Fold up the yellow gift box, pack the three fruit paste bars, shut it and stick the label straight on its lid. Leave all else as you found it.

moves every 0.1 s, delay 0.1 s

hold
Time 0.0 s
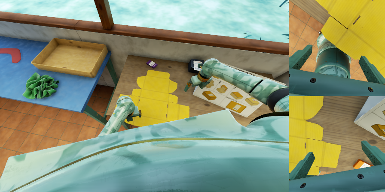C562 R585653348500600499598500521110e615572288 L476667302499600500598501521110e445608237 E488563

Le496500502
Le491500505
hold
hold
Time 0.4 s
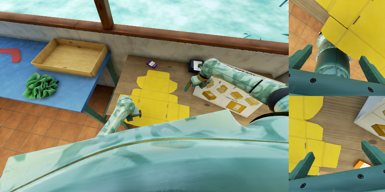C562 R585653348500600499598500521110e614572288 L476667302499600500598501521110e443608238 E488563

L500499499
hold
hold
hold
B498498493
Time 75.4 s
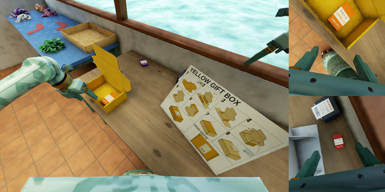C552 R617563356481594528582500557082e628537273 L428603334526596514596476488082e373560267 E500552

Re503483493
Re502486495
Re501487497
Re501485497
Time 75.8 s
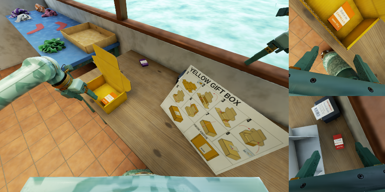C552 R617563356480594528582500557082e629529270 L428603334526596514596476488082e373560267 E500552

Re501484496
Re500485496 Le500501500
Re499484497 Le500500500
Re498484497
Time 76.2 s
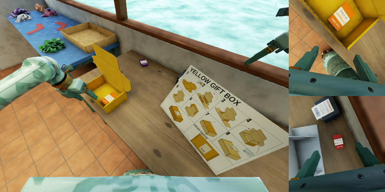C552 R617563356480594528582500557082e629523269 L428603334526596514596476488082e373560267 E500552

Re497482498
hold
hold
hold
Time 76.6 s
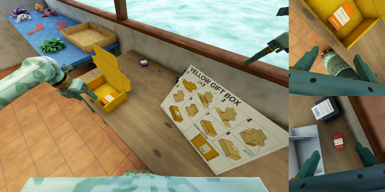C552 R617562356480594528582500557082e628516268 L428603334526596514596476488082e373560267 E500552

R500521499e502505498
R498542500e503512499
R498550500e503516501
R498550500e502515502
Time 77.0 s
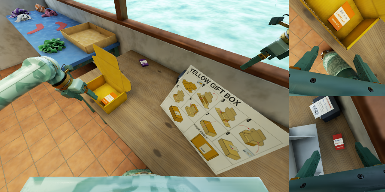C552 R617572356480594528582500557082e629519268 L428603335526596514596476488082e373560267 E500552

R498549500e500514502
R498548499501499500500e499513506
R498548499e498515507
R498548500
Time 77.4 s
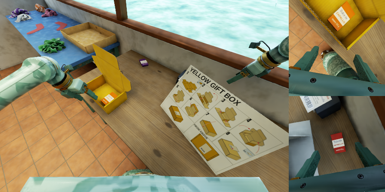C552 R616594356480594528582501558082e629525270 L428603334526596514596476488082e373560267 E500552

R499549500
R499548500
R498549500
R498546500
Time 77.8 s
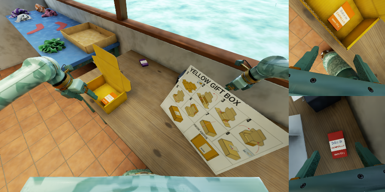C552 R615615356480594528582501558082e627533275 L428603334526596514596476488082e373560267 E500552

R499529499
hold
hold
hold
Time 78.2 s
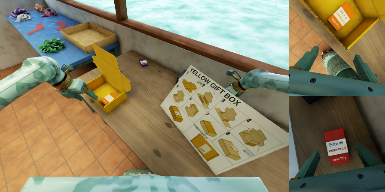C552 R615628356480594528582500558082e624540278 L428603334526596514596476488082e373560267 E500552

hold
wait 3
R499499500
hold
hold
